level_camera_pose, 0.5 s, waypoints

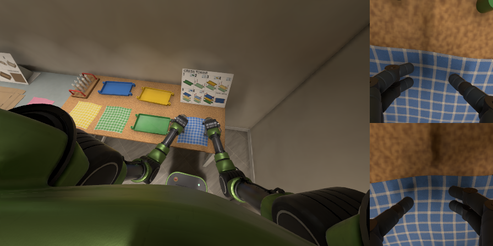R 174 923 414, 0 100 0, -12 0 -99, 50, tips 0 -34 145, 12 33 147, -12 33 147. L -18 923 439, 0 100 -1, 12 1 99, 50, tips 0 34 145, 12 -33 147, -12 -33 147. Base. Camera 962, 0 89 46, 100 0 0
R544731354500600500488500401050t500500500i500500500m500500500 L495731360500600499512501599050t500500500i500500500m500500500 B500500500

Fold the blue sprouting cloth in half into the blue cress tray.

R543737354500600500488500401050 L495737360500600499512501599050
